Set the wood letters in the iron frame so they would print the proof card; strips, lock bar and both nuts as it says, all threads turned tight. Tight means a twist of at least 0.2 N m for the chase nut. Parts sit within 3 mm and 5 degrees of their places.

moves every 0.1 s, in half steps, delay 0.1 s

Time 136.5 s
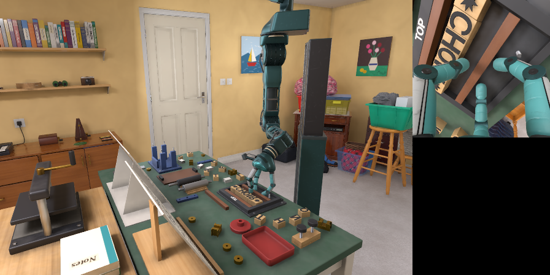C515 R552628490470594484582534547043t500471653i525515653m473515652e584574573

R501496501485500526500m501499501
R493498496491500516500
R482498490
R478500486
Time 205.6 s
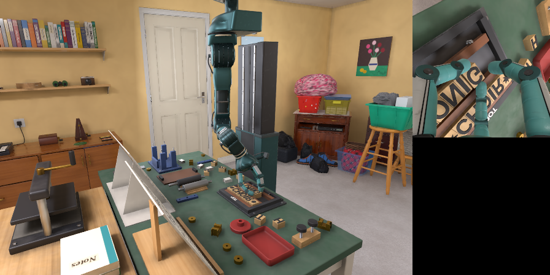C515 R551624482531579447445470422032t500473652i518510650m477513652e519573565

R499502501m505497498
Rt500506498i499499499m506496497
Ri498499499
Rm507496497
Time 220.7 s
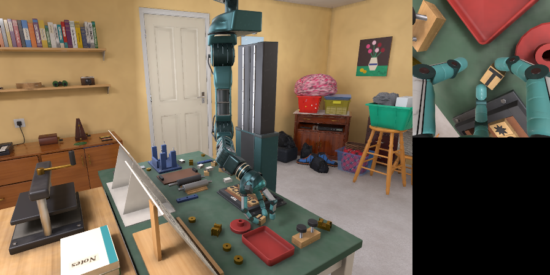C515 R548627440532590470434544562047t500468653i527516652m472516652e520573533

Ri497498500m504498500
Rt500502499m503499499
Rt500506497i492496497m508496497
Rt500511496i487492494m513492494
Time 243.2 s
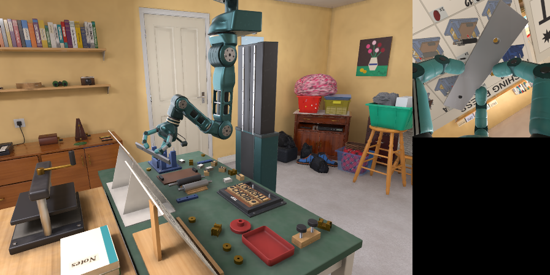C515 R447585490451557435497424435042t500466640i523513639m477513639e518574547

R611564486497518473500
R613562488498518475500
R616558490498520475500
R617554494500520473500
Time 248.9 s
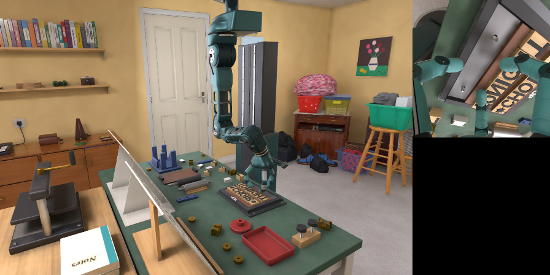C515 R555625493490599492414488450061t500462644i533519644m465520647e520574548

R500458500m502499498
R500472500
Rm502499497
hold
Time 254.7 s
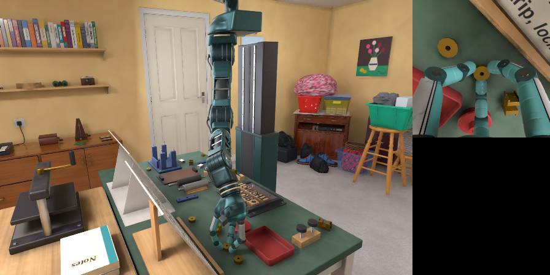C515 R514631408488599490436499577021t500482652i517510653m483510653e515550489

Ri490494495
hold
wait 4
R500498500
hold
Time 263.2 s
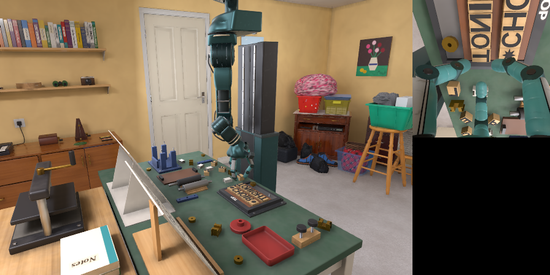C515 R532618506503600504400503508036t500473652i523513652m477513652e523572569

R425500506523560507500
R422500506523560507500
R423500509522562509500
R424500513520562507500
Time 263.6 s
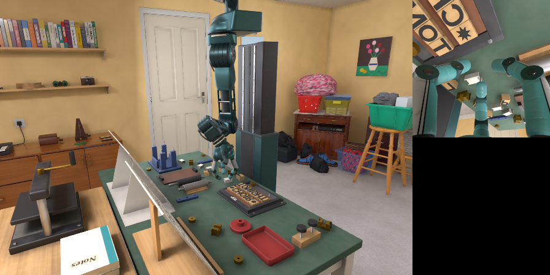C515 R517617508505598519414494550036t500473652i523513652m477513652e527573564

R425500519517562507500
R426500526516564506500
R428498533514564505500
R429498541512564505500
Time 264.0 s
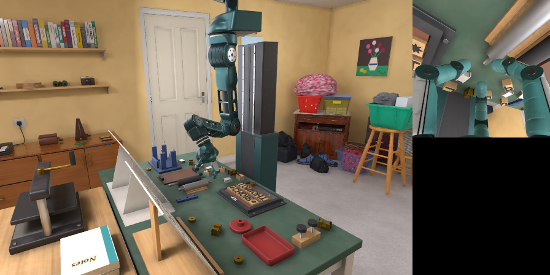C515 R501617513513595527446484582036t500473652i523513652m477513652e529573558

R432498552512564505500
R437498565510566504500
R445496574509566505500
R452494581510564506500
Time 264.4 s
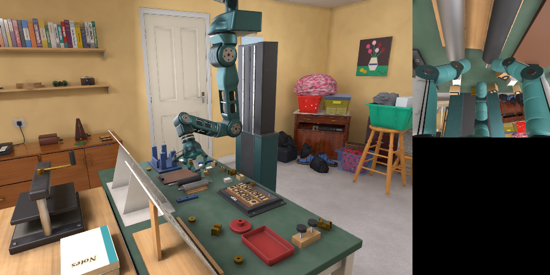C515 R487616526526594524496476597036t500473652i523513652m477513652e531574553

R463492584513562509500
R471490587515562510500
R480490586513562512500
R488492586514562515500
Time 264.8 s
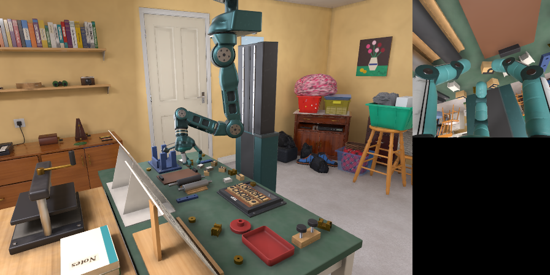C515 R481614544530594518541470586036t500473652i523513652m477513652e534573548

R495494584516562515500
R499494582518562516500
R502498582516562515500
R505500585515562516500
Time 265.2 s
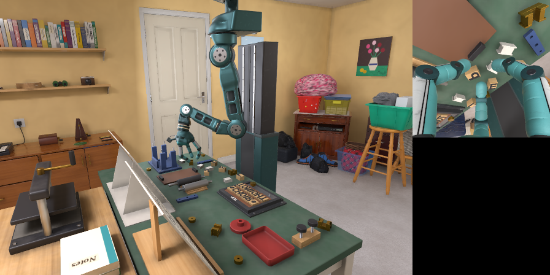C515 R480613561528595514578469555036t500473652i523513652m477513652e537573543

R508504587514562515500
R511506590514562515500
R514508590511562515500
R518508591509562516500
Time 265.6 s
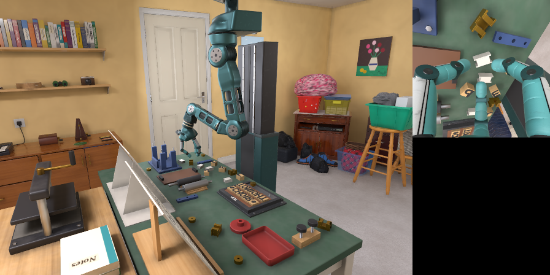C515 R482614577524597509595475517036t500473652i523513652m477513652e536572537

R520510592508564515500
R520512595508564515500
R521514596505562515500
R523514598504562517500
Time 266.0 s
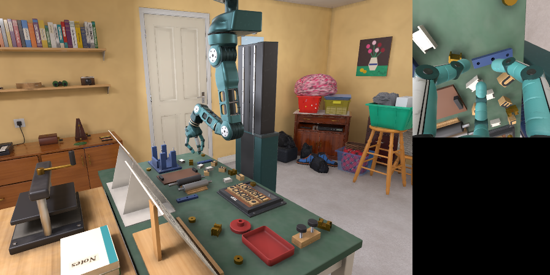C515 R486617596515599504595486471036t500473652i523513652m477513652e530573535

R523516598504562517500
R524516593504562517500
R520516580502552515500
R515512561501538511500
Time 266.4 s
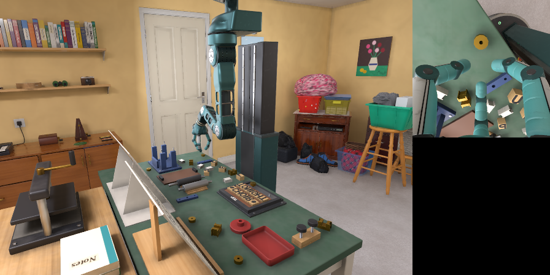C515 R491620616503600500573497432036t500473652i523513652m477513652e523574541

R508506534500520506500
R502502513
hold
hold
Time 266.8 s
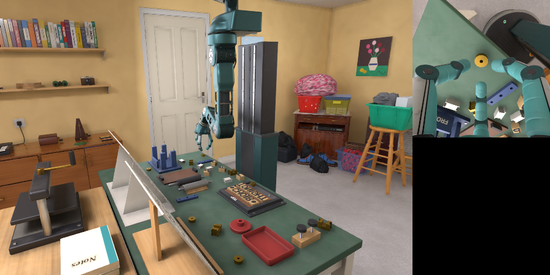C515 R492621622499600499564500423036t500473652i523513652m477513652e521574546

R499516499
R500534500
R500538500
R500534500
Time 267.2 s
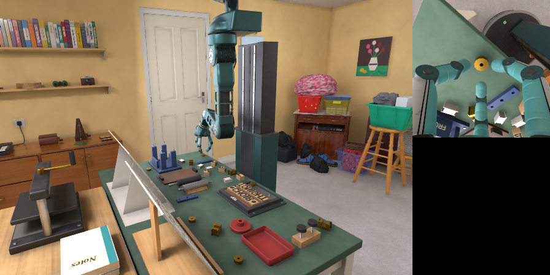C515 R492626622499600499564500423036t500473652i523513652m477513652e521574546

R500526500
R500518500
R500508500
hold
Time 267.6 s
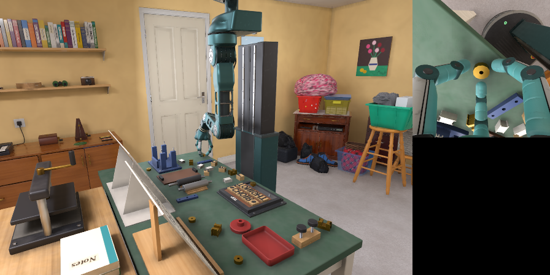C515 R492630622499600499564500423036t500473652i523513652m477513652e521574545

R500500500
Rt500504500i496498500m503498500
hold
Rt500504500i496498500
Rt500504500i496497500m503498500
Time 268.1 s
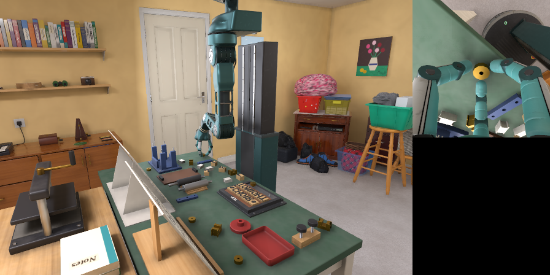C515 R492631622499600499564500423029t500477652i520511652m480512652e521574545

Rt500504500i496498500m503498500
Rt500504500i496497500
Rt500504500i495497500m503498500
Rt500499500i499500500m503498501
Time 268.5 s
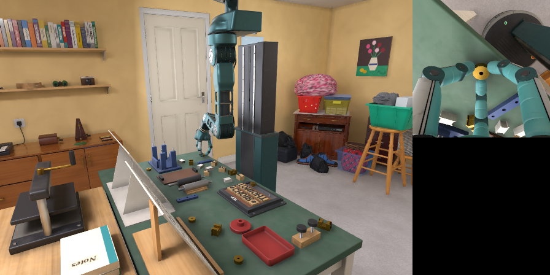C515 R492630622499600500564500423022t500480653i516509653m483510652e521574545

Rt500499500
Rt500504498i495497497m503498498
Rt500508497i490494495m507496495
hold
hold
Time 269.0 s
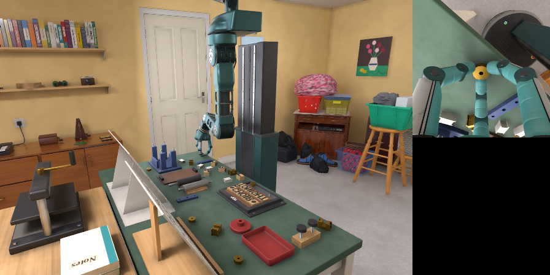C515 R492631622499600499564500423020t500481652i516509653m484509652e521574545

Rm506497498
hold
hold
R500474500
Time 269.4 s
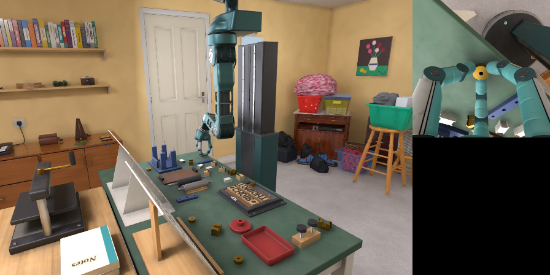C515 R492631622499600499564500423020t500481652i516509653m484509652e521574545

R500452497501498499500
R496458486500488494500
R493476469498472490500
R487480448496456483500
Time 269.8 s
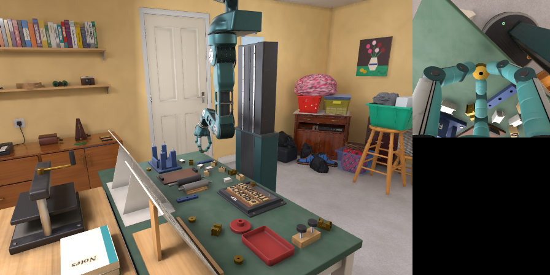C515 R492623620502600500569498427020t500481652i516509653m484509652e521574545

R482478430496444480500
R480480418496438480500
R481482410495436482500t500508497i489495495m508496496
R483482405492436482500i488494494m509495496
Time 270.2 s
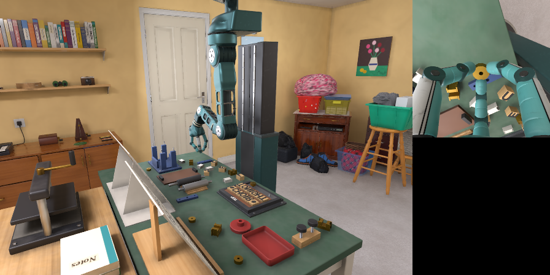C515 R488619603517598502593484466020t500481652i516509653m484509652e525574539

R483482402492438485500t500509497i487494494
R484482400492438488500i487494494
R488482399489436488500t500509496i487494494
R488486399487436488500i487494494
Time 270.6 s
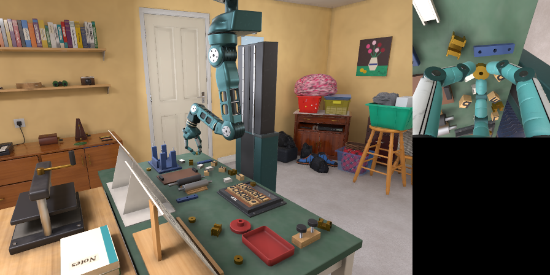C515 R485614582526596507596473512020t500482653i515509652m484509652e533573536

R490490400487436488500i487494494
R493494400485438487500i487494494
R494496401485438484500i487494494
R496502403485440481500i487494494m509496496
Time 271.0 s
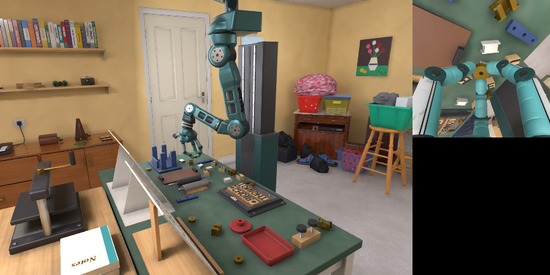C515 R484613564530595512580468550020t500482652i516509653m484509652e538572540

R500506404485440478500i487494494m509496496
R508510400486440480500i487494494m509496496
R515510396486438482500i486495494m509496496
R528510399486438485500i486495494m509496496
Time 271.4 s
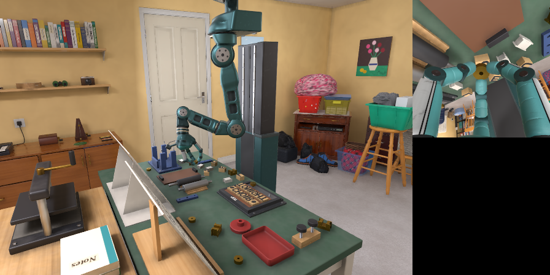C515 R485614541537591520539465585020t500482652i516509653m484509652e534573550

R540508407487438488500i486495494m509496496
R552506418487438491500i486495493m509496496
R558506429485436492500i486495493m509496496
R560504438483438493500i486495493m509496496
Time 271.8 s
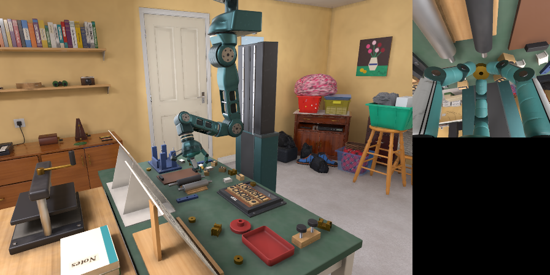C515 R495616524531590530494470595019t500482652i515509653m484509652e532573555

R563502444481438491500i486495493m509496496
R565500448481438491500i486495493m509496496
R567500452481438491500i486495493m509496496
R568500456481438491500i486495494m509496496
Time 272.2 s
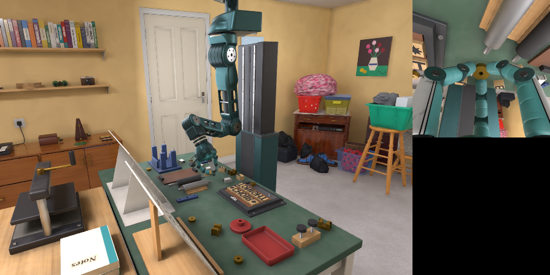C515 R506616514523592531455481588019t500482652i515509653m484509652e530573558

R570498455481438491500i486495494m509496496
R572498455481438494500i486496493m509496496
R574500456481438494500i486495493m509497496
R577502456481438494500i486495493m509497496
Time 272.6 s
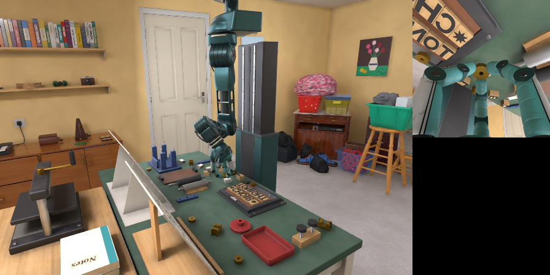C515 R520616505512595528420493560019t500482652i515509653m484509652e525574559

R580504456481438494500i486496493m509497496
R581508457481438494500i486496493m509497496
R581512457483438493500i486496493m509497496
R584514457484436494500i486496494m509497497
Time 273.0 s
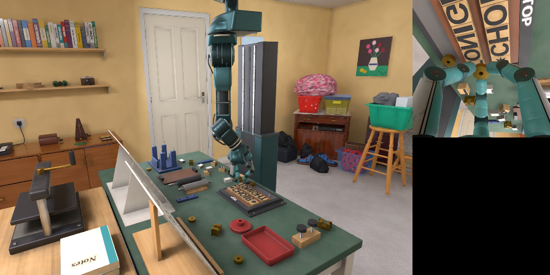C515 R539617495503598518401501513019t500482652i515509652m484509652e520574551

R585516458483436495500i486496494m509497496
R587518457481438497500i486496494m509497496
R584518460483440495500i486496494m509496496
R570514466486448495500i486496493m509497496
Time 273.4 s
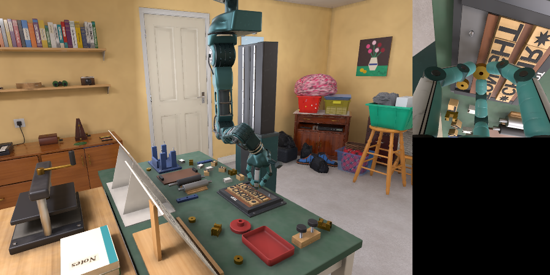C515 R554621487499600507404501472020t500482652i515509652m484509652e522574542

R552510474490462496500i486496493m509497496
R529506486494478498500i486496493m509497496
Ri486496494m509497496
R500500500499500499500t500506497i489498496m506498497
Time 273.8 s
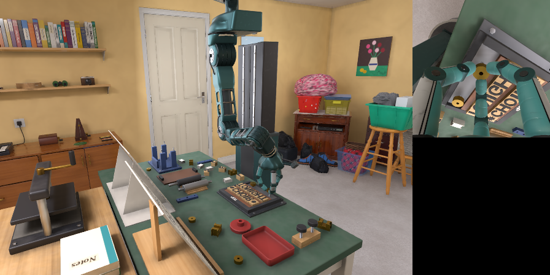C515 R563623482499600501414500450019t500482652i515509652m484509652e526573534

Ri489498496m506498497
Ri489498495m506498497
Ri489498495m506497497
R500502500499500499500i489498496m506497498
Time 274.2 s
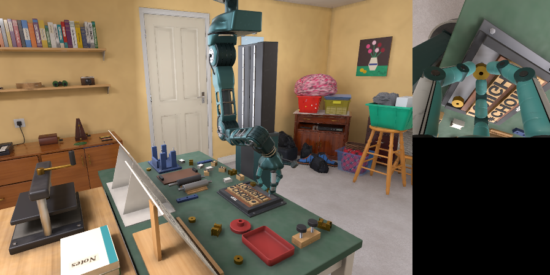C515 R563623482500600501413500450020t500481652i515509652m484509652e525573534

R500506500i489498496m506497498
R500508500i489498496m506497498
R500506500i489498495m507497497
R500504500i489498495m507497497
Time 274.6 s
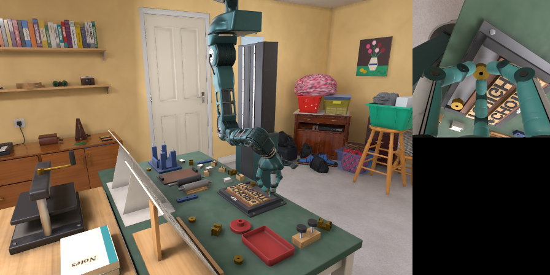C515 R563624482500600500413500450020t500481652i516509653m484510652e525573535

Ri489498495m507497497
R500504500i489498495m507497497
Ri489498496m507497497
R500502500i489498496m507497497
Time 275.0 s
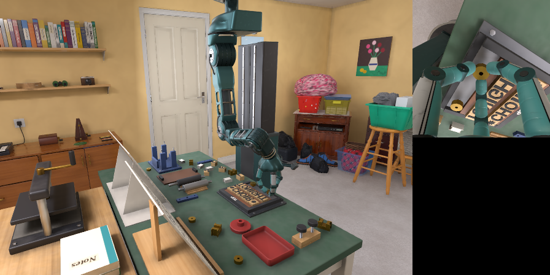C515 R563625482500600500413500450020t500481652i515509652m484509652e525573535

Ri489498496m507497497
Ri489498495m507497497
Ri489498495m507497497
R500500500i489498495m507497497
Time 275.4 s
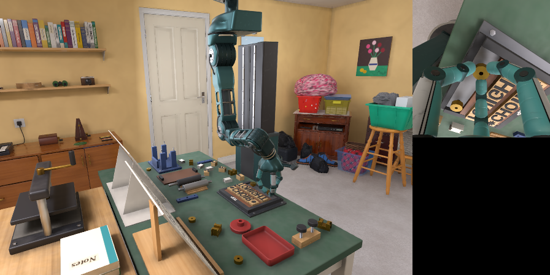C515 R563625482500600500413500450020t500481652i515509652m484509652e525573535

R500504500i489498496m507497497
R500506500i489498496m507497497
R500508500i489498496m507497497
R500510500i489498495m507497497
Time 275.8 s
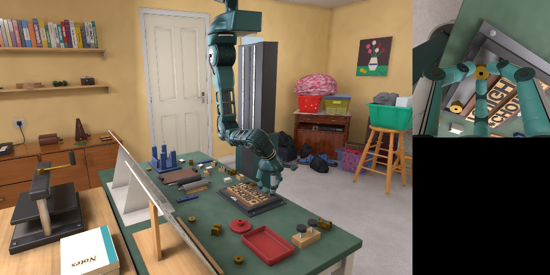C515 R563626482500600500413500450020t500481652i516509652m484509652e525573535

Ri489498495m507497497
Ri489498495m507497497
Ri489498496m507497497
Ri489498496m507497497
R500498500i489498496m507497497
R500480500i489498496m507497497
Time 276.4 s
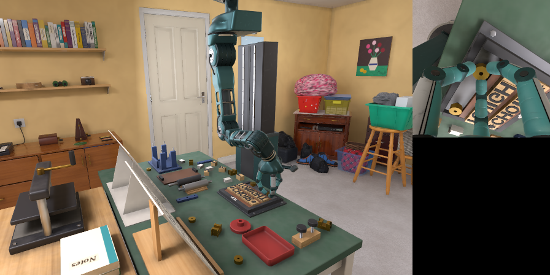C515 R563627482500600500413500450020t500481652i516509652m484509652e525573535

R499464501500504500500i489498496m507497498
R489468506504516498500i489498495m507497497
R475480513508528499500i489498495m507497497
R456484520514544499500i489498496m507497497
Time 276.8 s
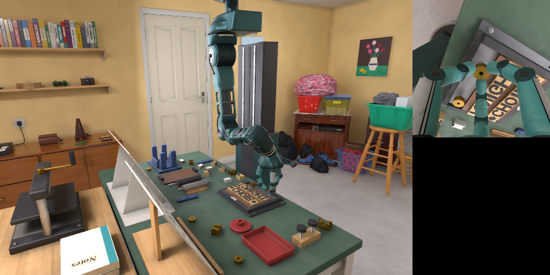C515 R563621482501600501411501454020t500481652i516509653m484509652e525573536

R442482526517556499500i489498496m507498497
R431484532518562500500i489498496m507498497
R427486534518562500500i488497495m507497496
R423490536520564502500t500508497i487497494m508497496
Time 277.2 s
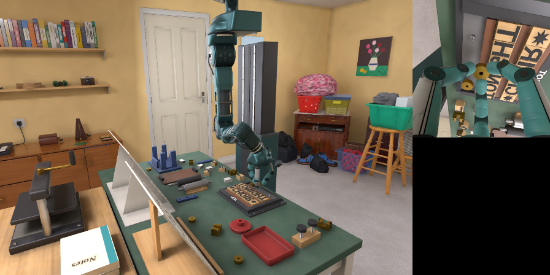C515 R549618489505599513400505497020t500481652i516509653m484509652e520574547

R420492539520562502500i486496494m509496496
R420496539519562503500t500509496i485496493m510496496
R420498539520562504500i486496494m510496496
R420498542520562504500i486496494m510496496
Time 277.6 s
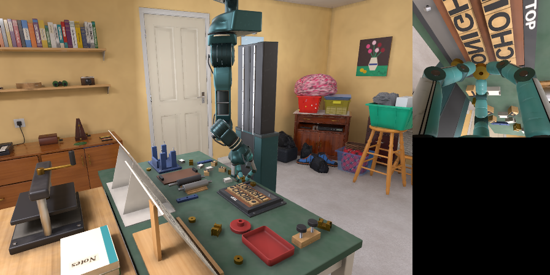C515 R533616497513597522409503542020t500481652i515509652m484509652e522574556

R420498542519562506500i486496494m510496496
R420500542519562506500i485496494m510496496
R422500543520560504500i485496494m510496496
R423500544522562506500i485496493m510496495
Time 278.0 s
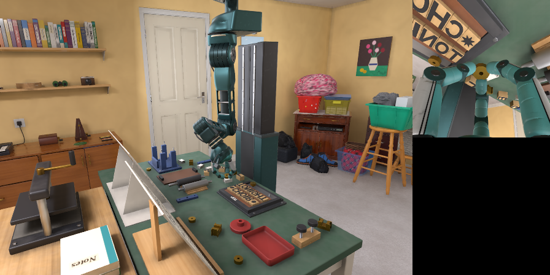C515 R517615506524593527438493578019t500482652i515509653m484509652e527574559

R425500546522562506500i485496493m510496495
R428500548520562504500i485496493m510496495
R431500551519562506500i485497493m510497496
R435500555519560506500i485497493m510497496
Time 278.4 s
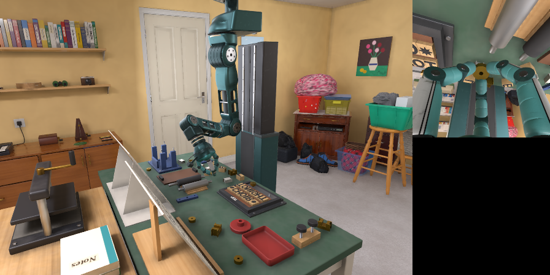C515 R502615516535590526479480596019t500482652i515509653m484509652e531574555

R440498562516562506500i485497493m510497496
R445496571515562508500i485497493m510496495
R452494581513562509500i485497493m510496495
R463492590513562512500i485497493m510496495
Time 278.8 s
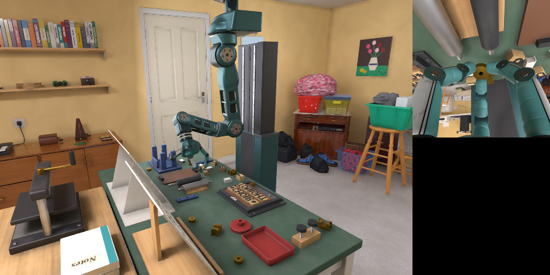C515 R491615527542589519519471594019t500482652i515509652m484509652e532574552

R473490597514562515500i485497493m510497496
R483490597512560519500i485497493m510497496
R490490596514558523500i485497493m510496496
R496494595517558520500i485497494m510496496
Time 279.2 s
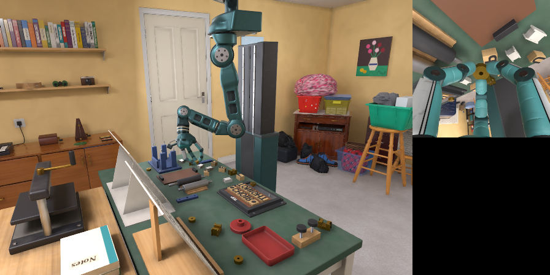C515 R485613546539592506561469573019t500482652i515509652m484509652e536573546

R500500596518560519500i485497493m510496495
R502504598517560517500i485497493m510496495
R504508597516560515500i485497493m510496495
R507514600513562512500i485497493m510496496
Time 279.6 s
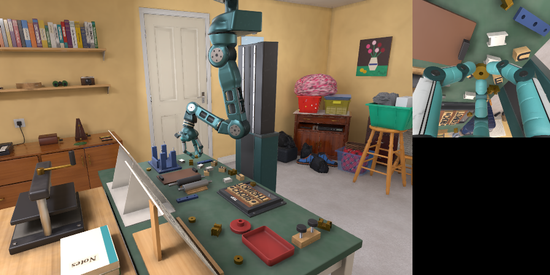C515 R485612566527596500590474535019t500482652i515509652m484509652e538572537

R510518603512562511500i485497493m510496496
R512520604512562511500i485497493m510496496
R512520604512562511500i485497493m510496495
R515520604512564511500i485497493m510496495
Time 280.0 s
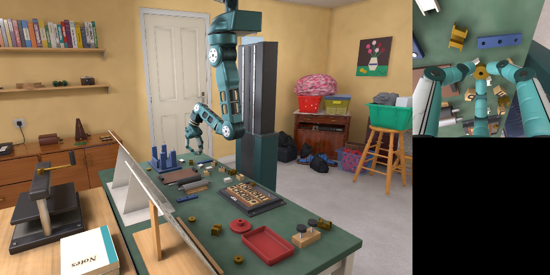C515 R487616587518598497598482489019t500482652i515509652m484509652e530573534

R516520602511564512500i485497493m510496495
R517520604512562513500i485497493m510496496
R517522604509560514500i485497493m510496496
R515518586508550512500i485497494m510496496
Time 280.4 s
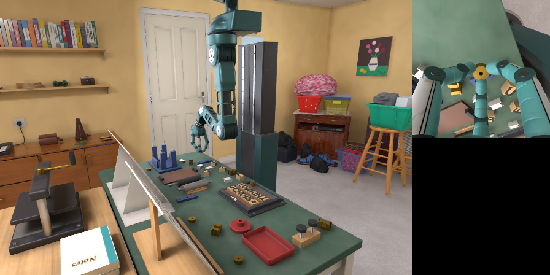C515 R491621610506600497580494440019t500482652i515509652m484509652e522574542

R511512566508538509500i485497494m510496496
R505508537506522502500i485497493m510496495
R501502514503508500500i485497493m510496495
Rt500507497i487497494m508497496
